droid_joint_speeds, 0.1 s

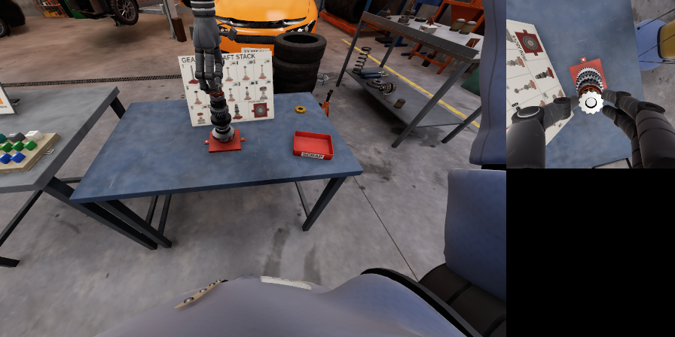R joints 134 8 -118 93 -66 44 10, 734 86 259, -3 2 -100, -96 29 4, 39, tips 0 -31 175, 15 28 177, -15 32 178. Torso joints 494. Base. Camera 133 -7 525, 63 -4 -77, -6 -100 0

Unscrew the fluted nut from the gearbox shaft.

[-0.14, 0.09, 0.23, 0.00, -0.23, -0.17, 1.50, 0.75, 0.000, 0.000, 0.000, 0.000, 0.000, 0.000, 0.000, 0.000, 0.000, 0.000, 0.000, 0.000, 0.00]
